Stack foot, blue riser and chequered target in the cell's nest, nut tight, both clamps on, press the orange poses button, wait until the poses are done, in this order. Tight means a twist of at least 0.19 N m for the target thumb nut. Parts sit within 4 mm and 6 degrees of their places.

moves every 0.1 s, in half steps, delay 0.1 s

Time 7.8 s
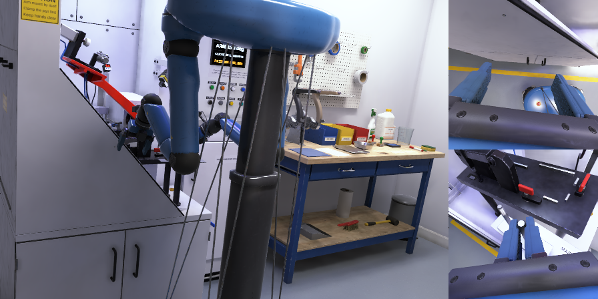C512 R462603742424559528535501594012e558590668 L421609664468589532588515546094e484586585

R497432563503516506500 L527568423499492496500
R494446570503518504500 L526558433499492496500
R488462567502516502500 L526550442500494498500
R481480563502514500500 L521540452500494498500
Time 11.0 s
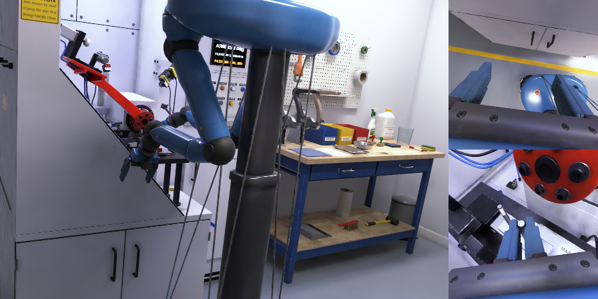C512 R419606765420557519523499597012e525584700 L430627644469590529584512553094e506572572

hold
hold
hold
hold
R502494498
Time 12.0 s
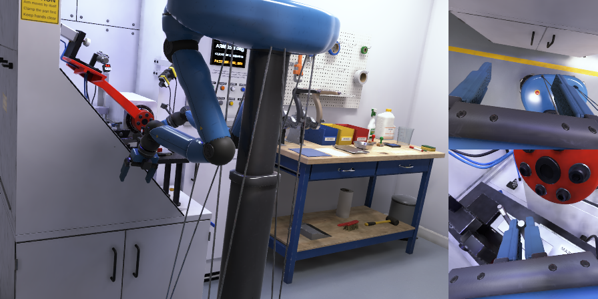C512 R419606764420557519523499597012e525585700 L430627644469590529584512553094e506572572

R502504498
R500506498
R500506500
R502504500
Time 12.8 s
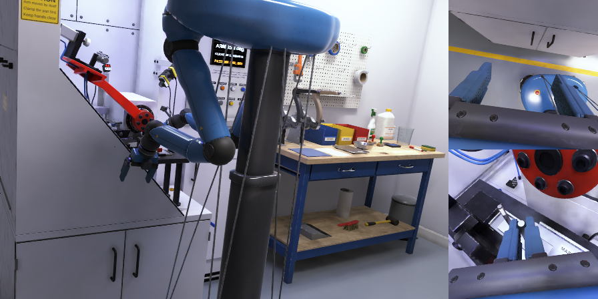C512 R419609765420557519523500597012e525584700 L430627644469590529584512553094e506572572

hold
R500498500500500500500
R502498498
hold
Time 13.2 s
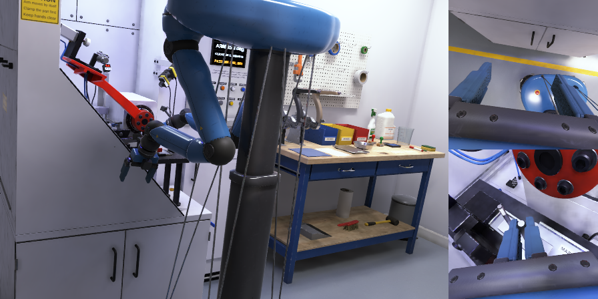C512 R419609765420557519523500597012e525585700 L430627644469590529584512553094e506572572

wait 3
R500498500502500500520
R500500500
hold
hold
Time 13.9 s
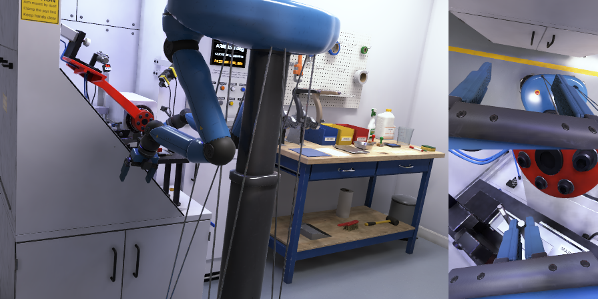C512 R419609764420557519523500597016e525585700 L430627644469590529584512553094e506572572

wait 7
R500500500
hold
hold
R518486495
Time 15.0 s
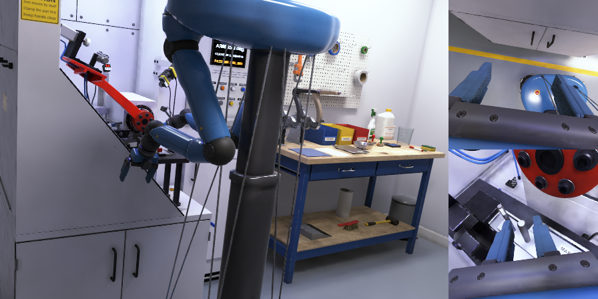C512 R419609764420557519523499597032e525585700 L430627644469590529584512553094e506572572

R537474490500500500535
R551468486502498498500
R558468485504498497500
R579468488509496495500
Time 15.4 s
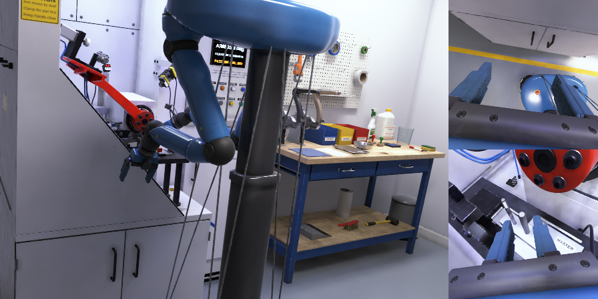C512 R428604762421558519522498597032e532587696 L430627644469590529584512553094e506572572

R598468492513494492500
R611470502517492489500
R619474509519492489500
R621474514519492489500
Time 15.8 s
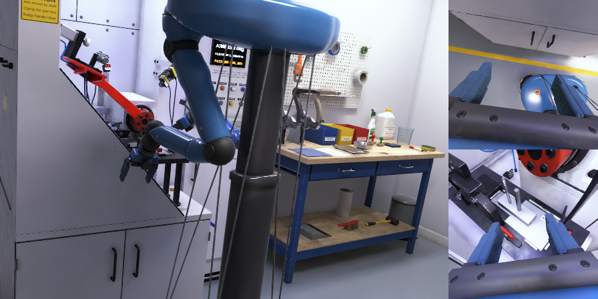C512 R447598761423560522518488598067e540589690 L430627644469590529584512553094e506572572

R624474516518494487500
R622474516520494487500
R620476517520494487500
R612476516518496485500
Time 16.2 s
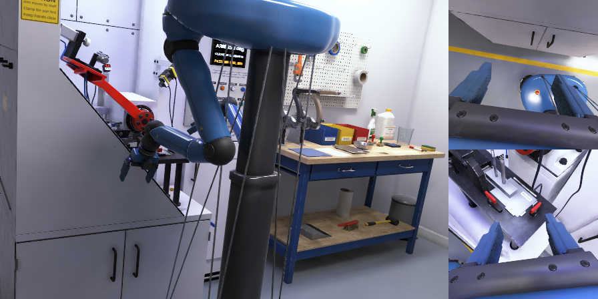C512 R477591765428563528511470595067e548591682 L430627644469590529584512553094e506572572

R601476513516496487500
R589480511515496490500
R572486507511498490500
R541492504505498493500
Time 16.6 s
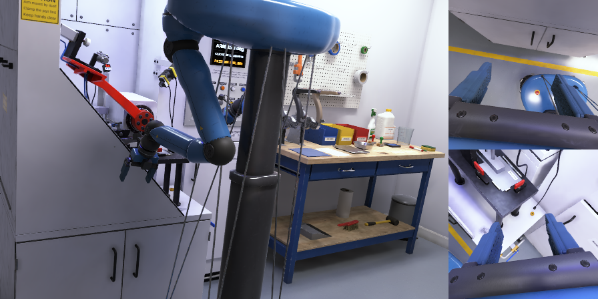C512 R498586767432565534506458591067e549591681 L430627644469590529584512553094e506572572

hold
R500500502502500500500
hold
hold
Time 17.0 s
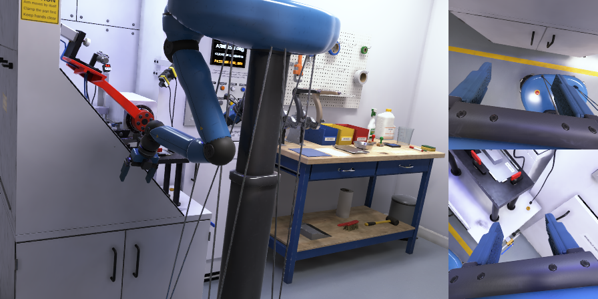C512 R502586768433566535504457590067e549591681 L430627644469590529584512553094e506572572

hold
B499500504
B498500510
B496501517
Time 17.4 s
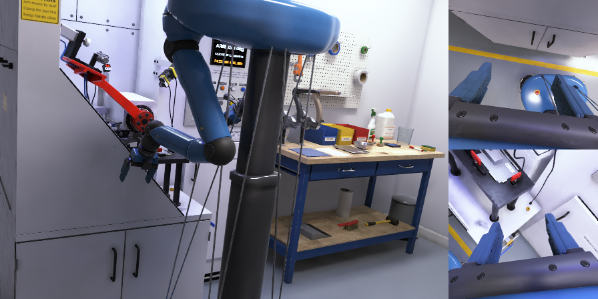C512 R500586767433566534503457590067e549591681 L430627643468590528583512554094e507572571

B494501525
R500498498 B493501532
B491501538
B490501544
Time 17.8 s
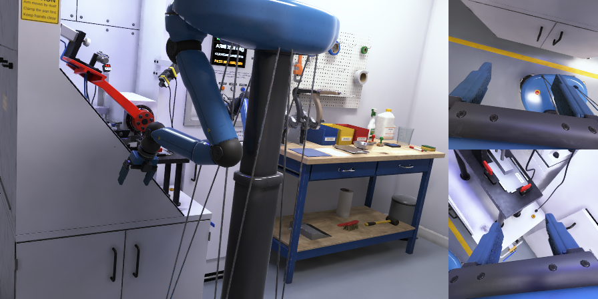C512 R488586762430566527494457590067e545591681 L430627631466590525578512562094e514572568

B488501551
B487502557
B486502562
B485501566
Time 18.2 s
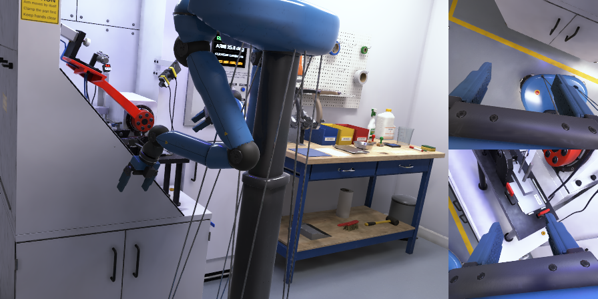C512 R469586750426566515479457588067e539591680 L434627611462590519566512574094e528572563

B484501570
B483502574
B482502577
B482502579
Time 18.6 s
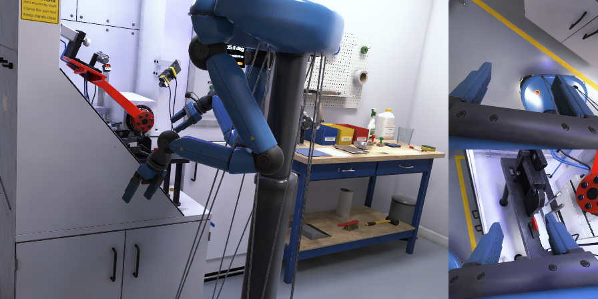C512 R447586729425566498460457581067e532591676 L445627586459590510548512587094e547572560

B482502580
B481502581
B481501582
B481501582
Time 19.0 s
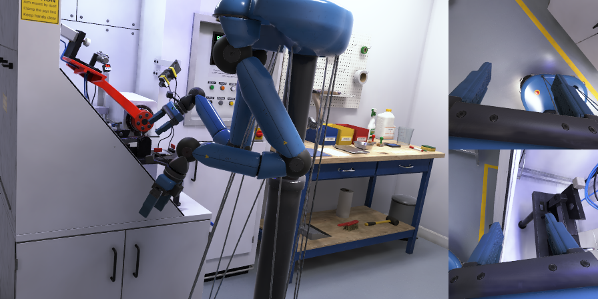C512 R431586705427566482443457570067e526591672 L460627564457590501528512595094e563572561

B482502581
B482502580
B482502577
B483502574
